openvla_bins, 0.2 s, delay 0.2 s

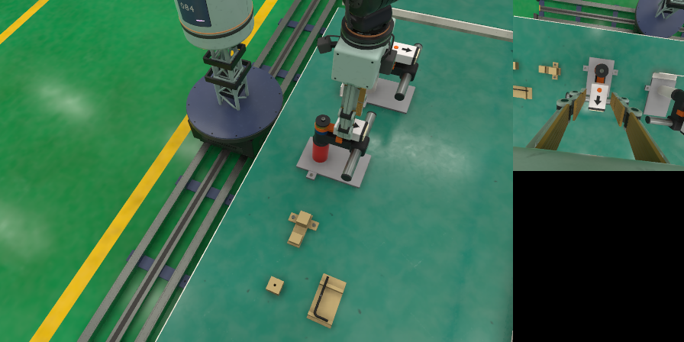R 218 -122 902, 9 53 85, 43 -79 44, 64. Camera 922, -9 -52 -85

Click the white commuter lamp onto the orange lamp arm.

132 103 115 128 128 128 93
